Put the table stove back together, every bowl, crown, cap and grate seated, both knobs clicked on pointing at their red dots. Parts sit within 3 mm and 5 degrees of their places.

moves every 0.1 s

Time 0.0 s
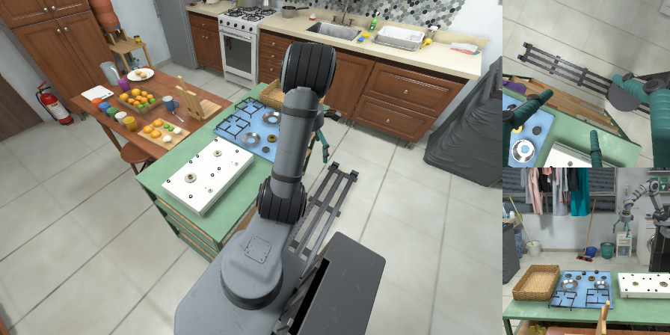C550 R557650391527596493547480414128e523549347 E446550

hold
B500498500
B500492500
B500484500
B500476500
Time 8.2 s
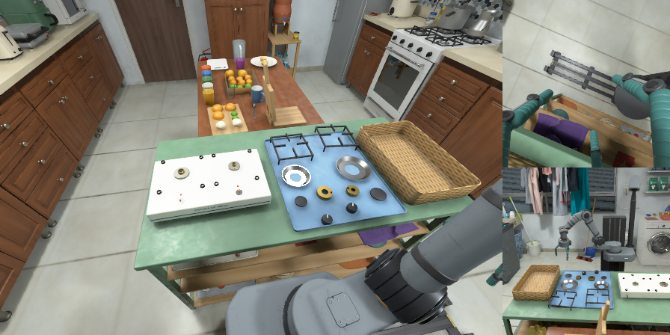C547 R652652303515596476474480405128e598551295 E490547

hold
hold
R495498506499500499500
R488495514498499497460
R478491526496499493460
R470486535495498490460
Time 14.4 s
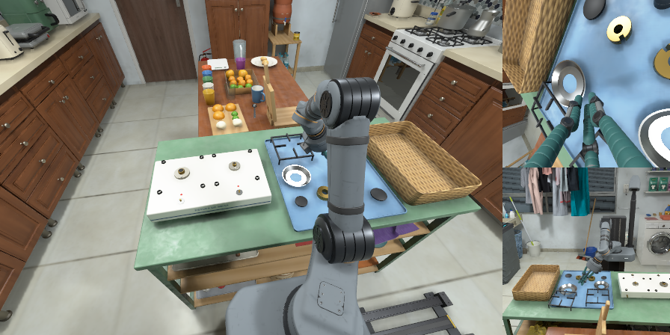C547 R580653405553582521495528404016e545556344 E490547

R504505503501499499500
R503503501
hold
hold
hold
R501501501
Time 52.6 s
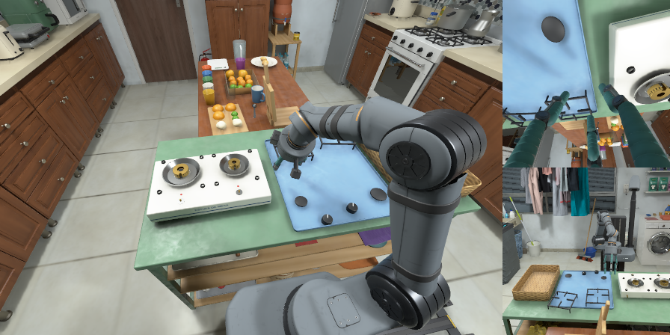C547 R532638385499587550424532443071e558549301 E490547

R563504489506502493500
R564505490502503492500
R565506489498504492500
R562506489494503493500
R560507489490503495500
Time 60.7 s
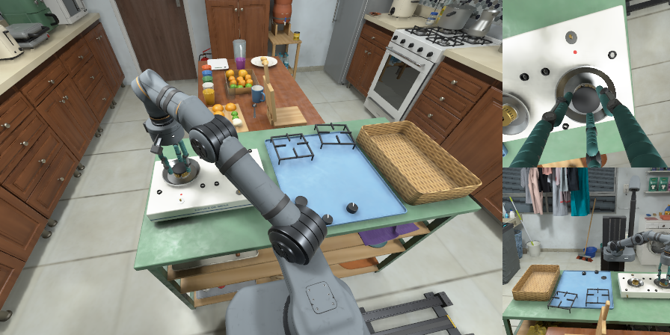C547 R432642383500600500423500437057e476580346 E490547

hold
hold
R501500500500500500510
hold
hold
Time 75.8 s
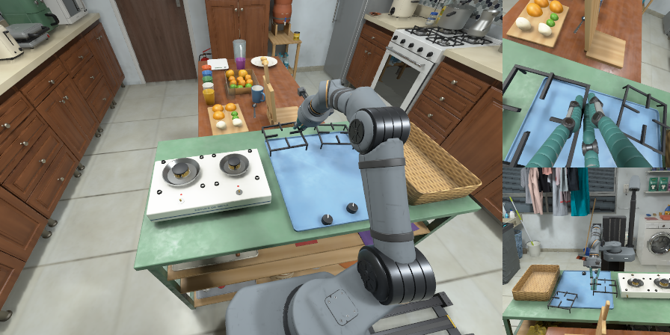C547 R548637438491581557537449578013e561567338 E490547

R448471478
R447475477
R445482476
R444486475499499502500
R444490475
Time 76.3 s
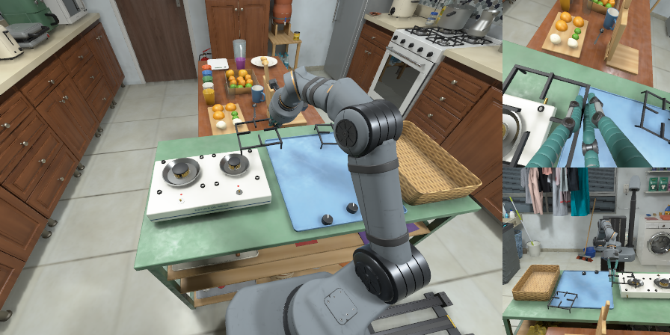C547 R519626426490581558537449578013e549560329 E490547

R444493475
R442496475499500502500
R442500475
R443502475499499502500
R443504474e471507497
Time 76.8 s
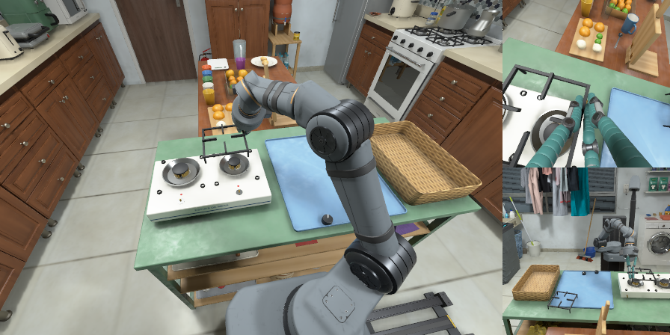C547 R488624413488581557538451578013e534559326 E490547

R443506474499499502500e469511498
R444509475e469511498
R445512476499499502500
R449515478499499502500
R460517482
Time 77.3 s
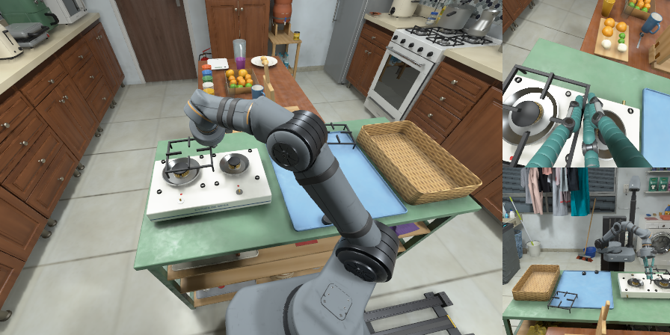C547 R461629401487582557538452579013e517565325 E490547

R472518486
R485516493500499502500
R495511498
R501507499
R501503499
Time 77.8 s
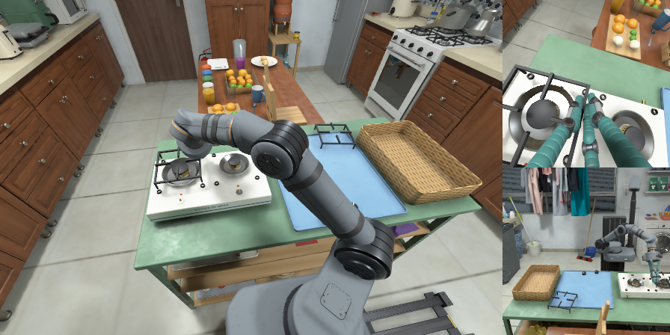C547 R450638397486581557538452579013e511570325 E490547

hold
R500499500
hold
hold
R499505500498501501500
R499511501498502501500
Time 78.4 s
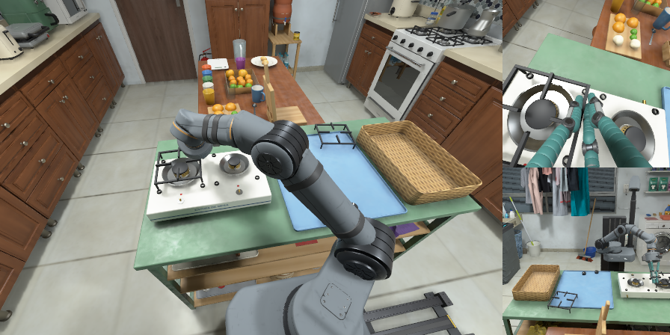C547 R450639397486582556539453579013e511570325 E490547

R499511501
R500507500499500501500
R501504499e502507500
R501504500e501509500
hold
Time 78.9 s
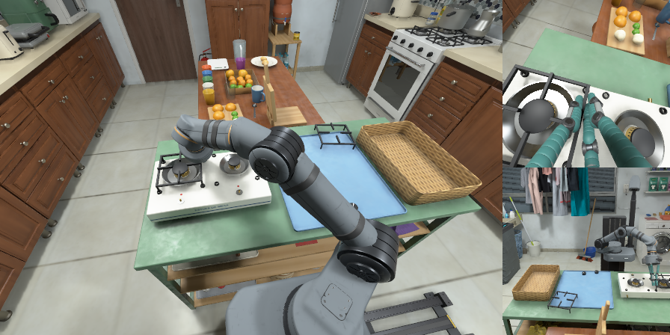C547 R450644397486582555540453579013e510574326 E490547

hold
R500500499
hold
R500501500500500500515
hold
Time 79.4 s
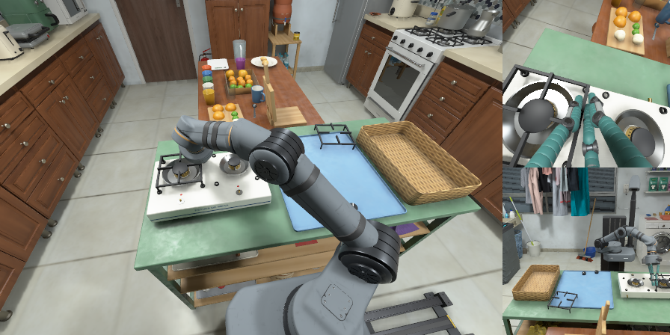C547 R450644397486582555540453579017e510575326 E490547

hold
R500500500
hold
hold
R501495497
R502489493
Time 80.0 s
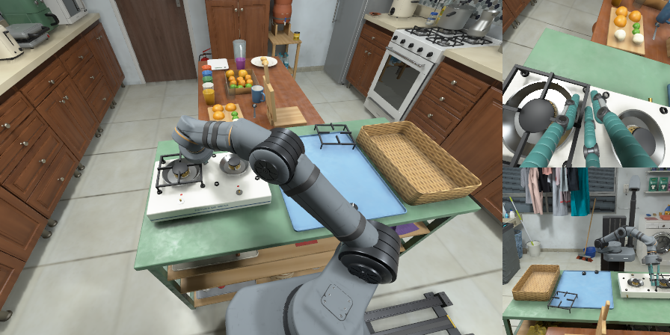C547 R450644397486582555540453579028e510574325 E490547

R503481487
R504476483
R506474483
R511477486500502499500
R524482494500504499500
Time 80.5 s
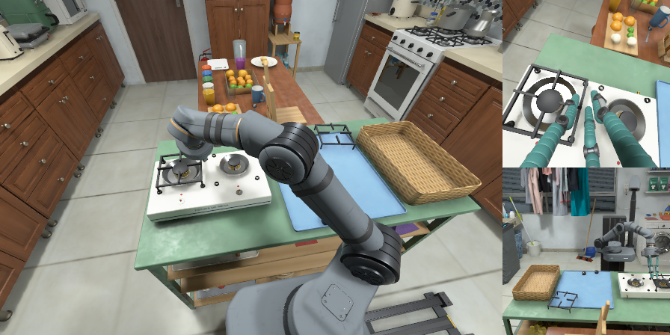C547 R453632389487582556540453579028e515567320 E490547

R539487503500507500500
R553492511500511500500
R560497515499515499500
R561501518499518499500
R562503520500521499500e515510502
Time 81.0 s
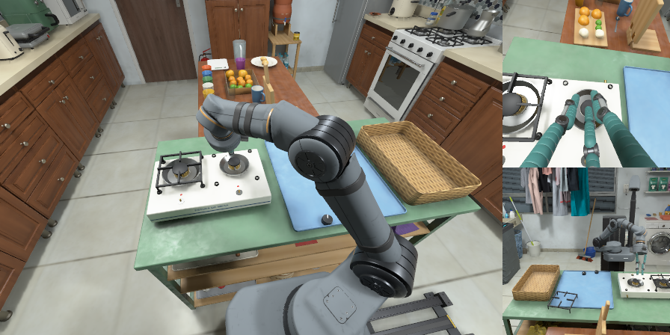C547 R481628394499582557557453568028e528561317 E490547

R563504520500523499500e512519503
R562505519500523499500e510520507
R561506520500523499500e510519511
R562507521499523498500e511520515
R561507520500522498500e509519520
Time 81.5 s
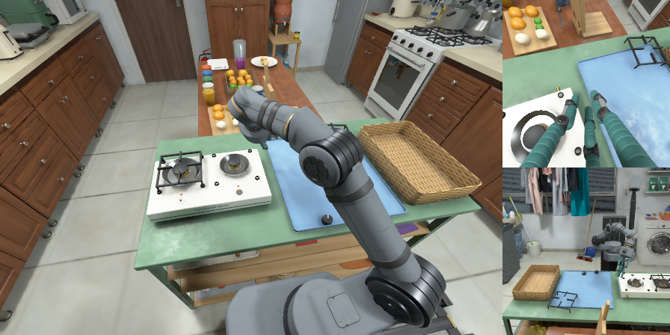C547 R514631405524582551579453539028e534571321 E490547

R562507521500523499500e512519523
R562508521500523499500e512519528
R561508520500523499500e512519531
R560509520500523499500e513517534
R558508519500522499500e513517536
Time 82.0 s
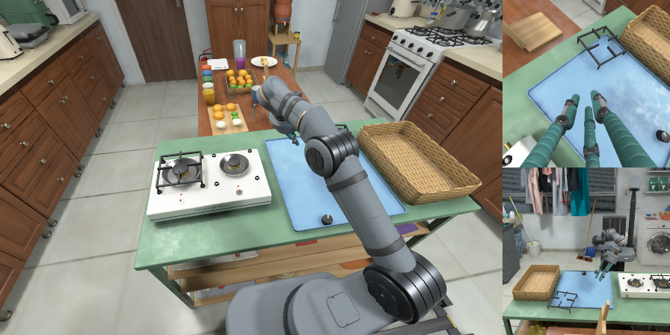C547 R545634414542582538587452507028e541581336 E490547

R557508519500521499500e514517536
R554509517500520499500e514522536
R551509516500519499500e513525537
R548509516500517499500e513524535
R547509515500515499500e514519532
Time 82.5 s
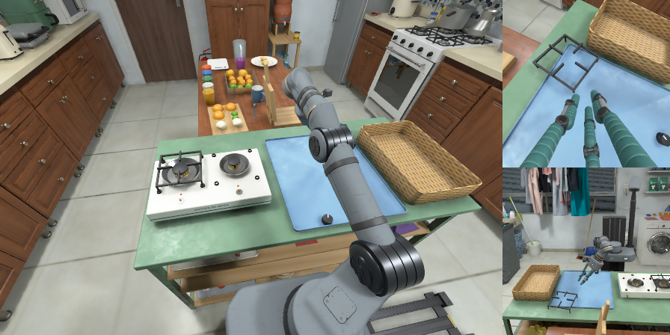C547 R576639424554582516583451472028e549592356 E490547

R546509514500514499500e513513530
R543510512500512499500
R540511512500509499500
R535511510501507499500
R528512507501505499500
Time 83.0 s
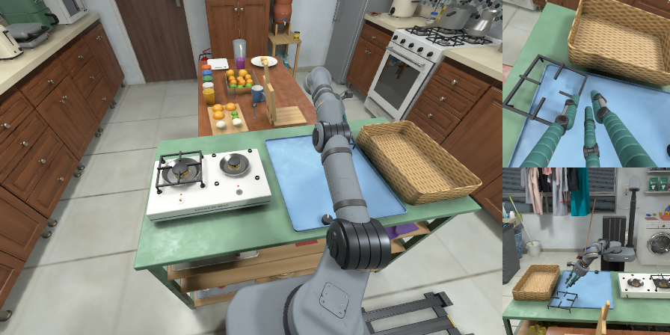C547 R598645430557582504575451456028e555598370 E490547

R519510505
R510509503
R505506501
R503503500500500500500
R501501501
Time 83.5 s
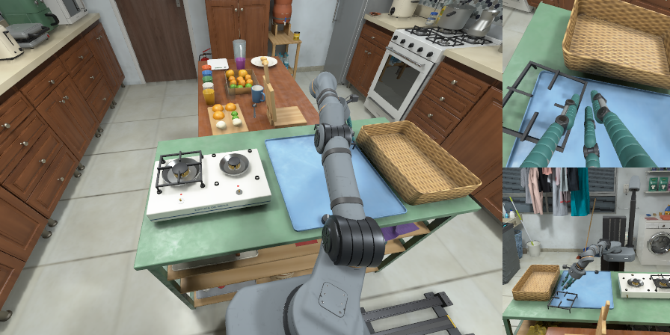C547 R604649431557582503573450454028e557601372 E490547

hold
hold
hold
R499503504500503500500
R498506505501506500500
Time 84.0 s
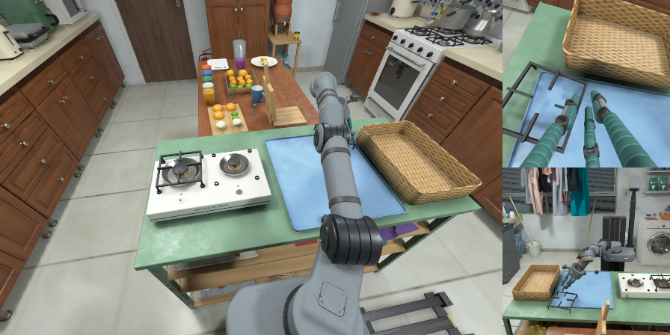C547 R604650432557582502573451453028e556602374 E490547

R496509504501505499500e482507512
R501508501500503499500e485508506
R505509499500502500500e495505502
R507510500e503502500
R509512500e506504499
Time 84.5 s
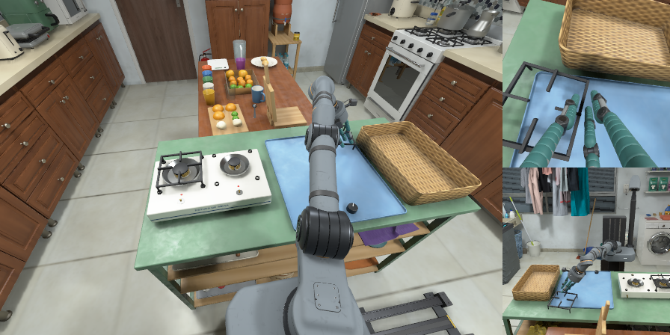C547 R605655432557582499570451448028e552605376 E490547

R507510501e505504500
R505509501e502503500
R505508500500500500472e502504500
R504505500e500505500
Re499505500
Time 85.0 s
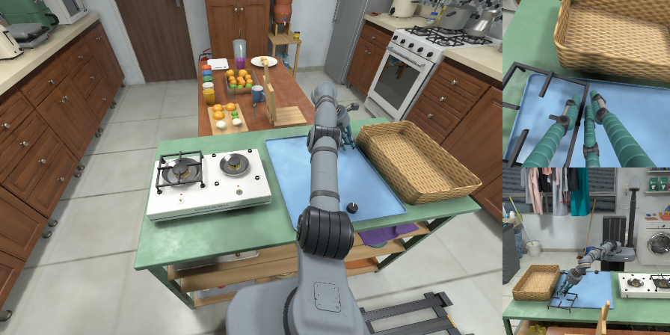C547 R608659432557582499570451448025e553607376 E490547

hold
R500501500
hold
hold
hold
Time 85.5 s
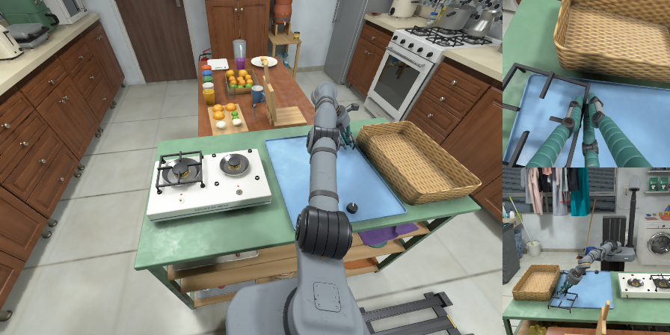C547 R608660432557582499570450448013e553607376 E490547

hold
R500499500
R500493500e498492500
R500483500e498483500
R500474501e499475500
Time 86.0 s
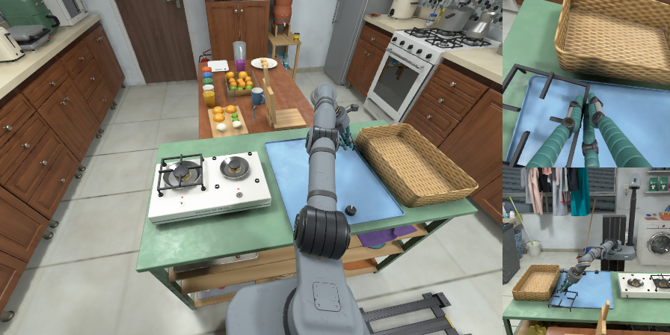C547 R608660432558582498570450449013e553609376 E490547

R500470501e501473499
R500469502e501472499
R500471502e500474500
R501476501e500477500
R500482501502500500500
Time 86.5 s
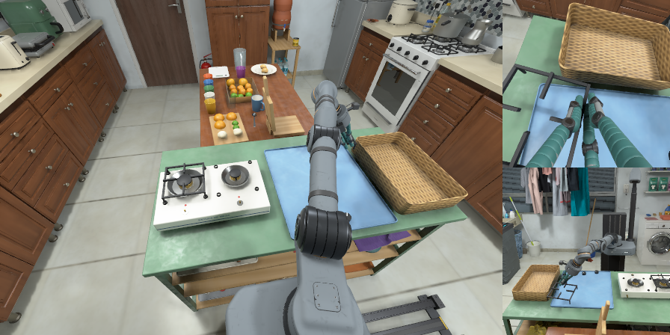C547 R608659432558582499570450448013e553607376 E490547

R500490501e498490501
R499496501
hold
R500499501e503499502
Re504500502
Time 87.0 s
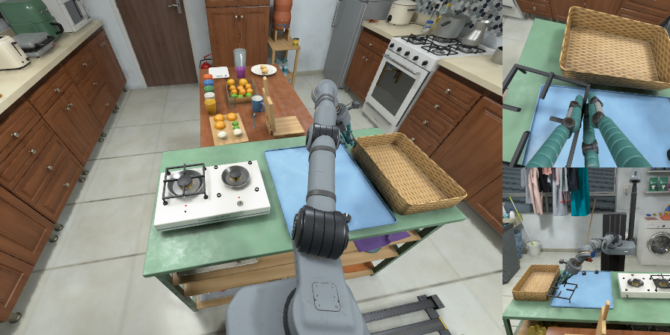C547 R608657432558582499569450448013e552605376 E490547

Re510502500
hold
R500498499
hold
hold
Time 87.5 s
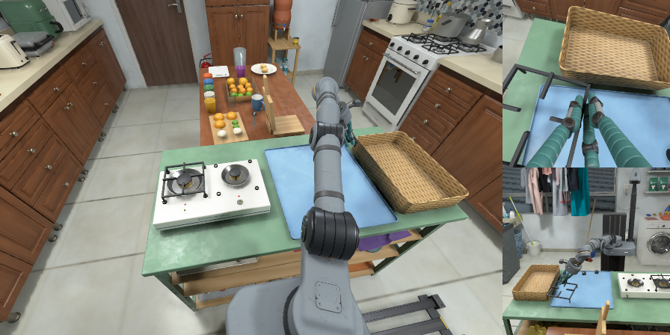C547 R608655432558582499569450448013e554603375 E490547

R499499502501498500500
R498498504e503499499
R497498504502497501500e505500499
R496498505502496501500e503498498
R494497507501494501500e502496497
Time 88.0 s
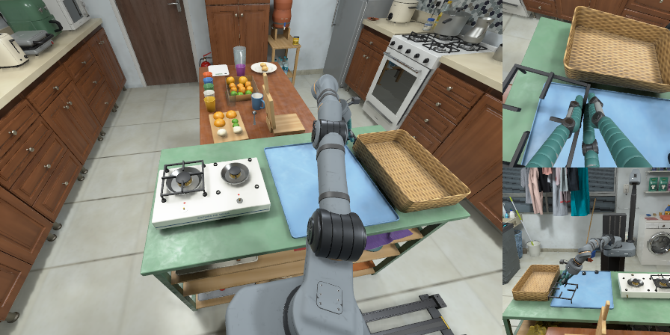C547 R607652434557582502572451452013e555600374 E490547

R490495510501492500500e501494497
R487495512501490500500e501492496
R482496515502488501500e500490494
R477495517502485501500e499487491
R472494517501481501500e497483488
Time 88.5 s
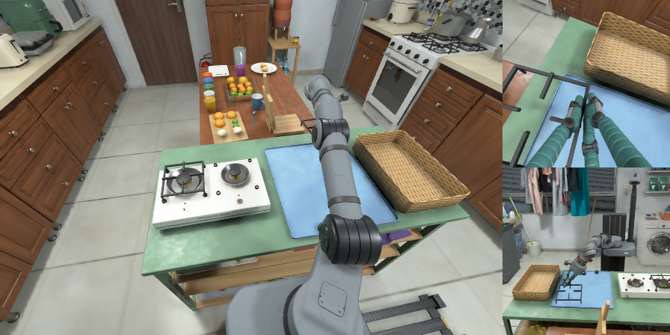C547 R597652441556582516581450469013e554597371 E490547

R466493516502478501500e496479484
R460493513502477501500e496480481
R456492510502477501500e496481480
R454492505501477502500e496481480
R449494500501475502500e495482477
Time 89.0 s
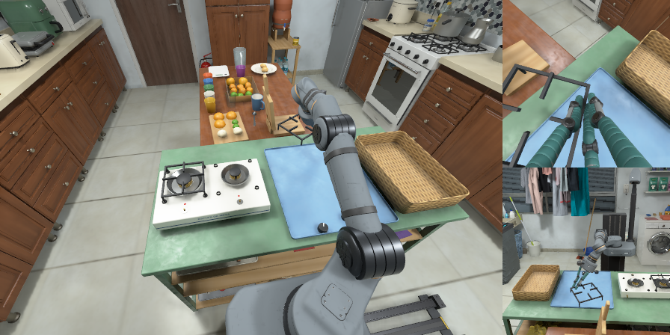C547 R575649447544581538587451506013e551588361 E490547

R446493496501475502500e494483474
R443492490501475501500e493482473
R442492484500476501500
R441492479500476502500
R442494474500477502500
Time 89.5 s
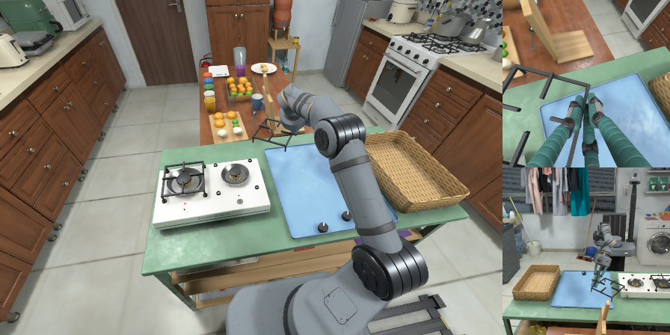C547 R544645440522581555575451544013e548578346 E490547

R443493470500478502500
R445493466499479502500
R449492465499481502500
R452493465499482502500e494488475
R457494465499485501500e493491477
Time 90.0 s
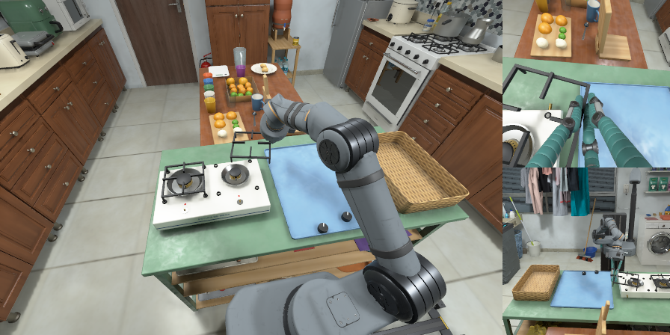C547 R517643422500581559555451568013e544571329 E490547

R462495466499486501500e495491478
R466496469499488502500
R473495474499490502500
R479495478499492501500
R485496484499494501500
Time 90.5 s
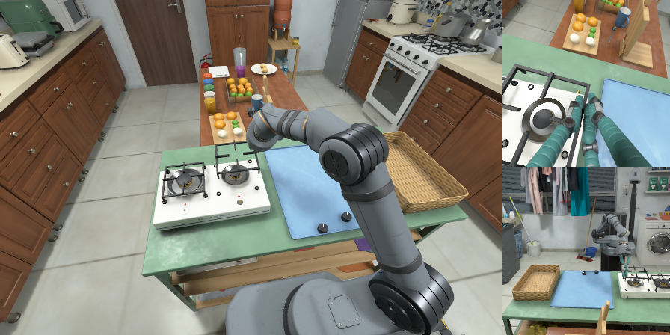C547 R501641408488581558541451577013e542566319 E490547

R490498489499496501500
hold
R499499498499500501500
R500499500498500501500
R499499500
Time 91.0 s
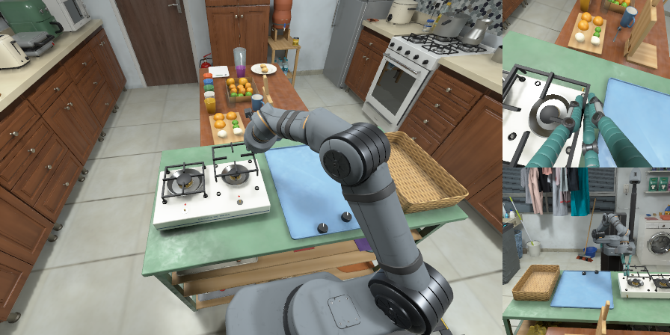C547 R499641406487582556539452579013e542565317 E490547

hold
R500504499
R500512499499500501500
R500521499498500502500
R500527498
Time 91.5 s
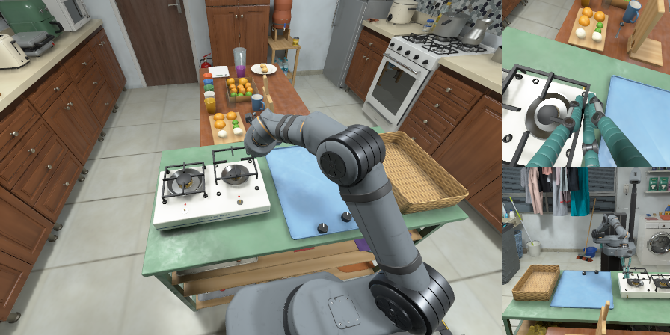C547 R499646406486582555540454579013e541567319 E490547

R500527498
R500522498499500501500
R500514499
R500506499
hold
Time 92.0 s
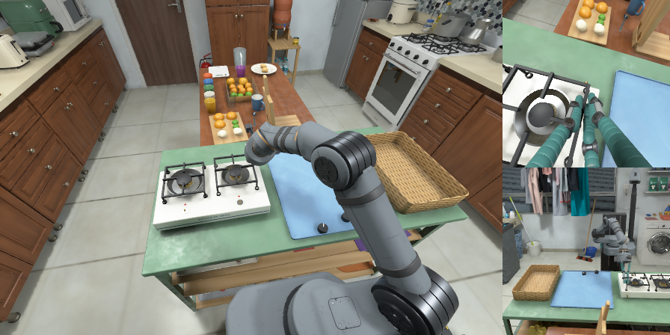C547 R499656405486583555540454580013e540572320 E490547

hold
R500499499499500501500
hold
R500500500500500501500
R500502500501500500500
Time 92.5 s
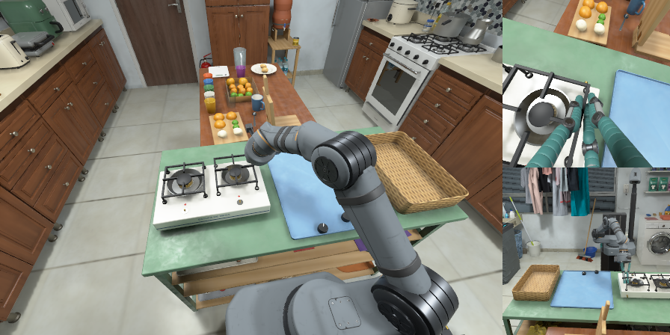C547 R499657405486583555540454579013e540572320 E490547

R500504500
R500505499
R500504499
R500503499
hold
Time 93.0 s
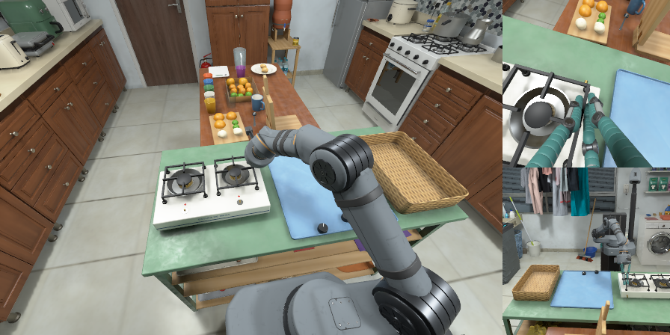C547 R499659405486582555540453579013e539574320 E490547

hold
hold
R500500499500500500515
hold
hold
R500501500
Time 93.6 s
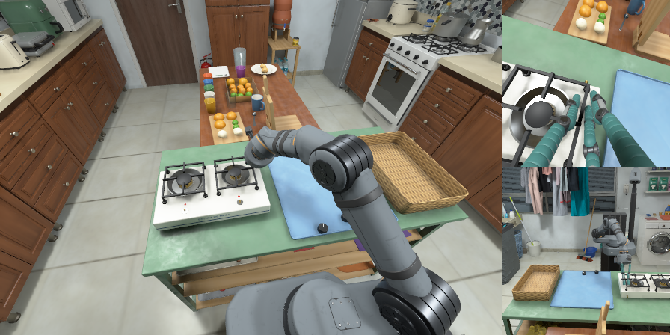C547 R499659405486582555539453579028e539574320 E490547

hold
hold
hold
hold
R501496497
R502490493
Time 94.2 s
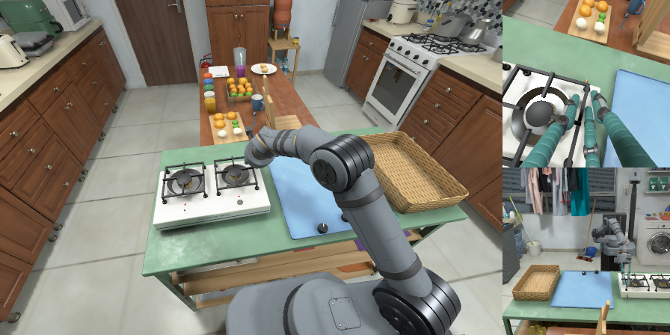C547 R499658404486582555539453579028e539573320 E490547

R503481487
R505475483
R507473479500499499500
R512474476500496497520
R523482470500490491500e517471478
